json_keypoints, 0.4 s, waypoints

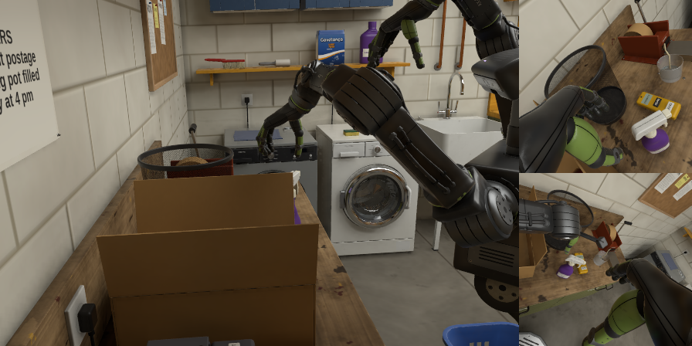R 290 60 1421, 0 0 -100, 100 0 0, 96, tips 15 -12 123, 21 106 124, 4 106 125, -13 107 122, -28 104 102. L 524 182 1209, 7 -13 -99, -98 -22 -4, 62, tips 15 -8 124, 22 -85 126, 4 -85 125, -12 -86 122, -28 -88 109. Camera -163 1059 1479, 63 -72 -28, -76 -65 -3
{"right": {"points": [290.5, 59.9, 1540.8, 232.4, 59.9, 1420.8, 348.4, 59.8, 1420.8], "thumb": [14.9, -12.0, 123.1], "index": [21.1, 105.6, 124.2], "middle": [3.9, 106.3, 125.3], "ring": [-12.6, 106.7, 121.6], "little": [-28.2, 104.3, 102.2]}, "left": {"points": [516.4, 198.1, 1327.6, 484.3, 173.4, 1207.4, 564.3, 191.1, 1210.4], "thumb": [15.3, -8.2, 124.4], "index": [21.5, -85.1, 125.7], "middle": [4.3, -85.3, 125.5], "ring": [-12.5, -85.6, 121.7], "little": [-27.5, -87.9, 109.3]}}

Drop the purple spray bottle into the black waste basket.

{"right": {"points": [290.9, 59.0, 1540.7, 232.9, 59.3, 1420.7, 348.9, 59.1, 1420.8]}, "left": {"points": [534.9, 149.7, 1303.2, 506.0, 112.5, 1185.4, 584.9, 136.1, 1187.4], "thumb": [15.4, -7.8, 125.1], "index": [21.5, -85.3, 125.7], "middle": [4.3, -85.5, 125.5], "ring": [-12.4, -85.8, 121.7], "little": [-27.4, -87.8, 109.3]}}
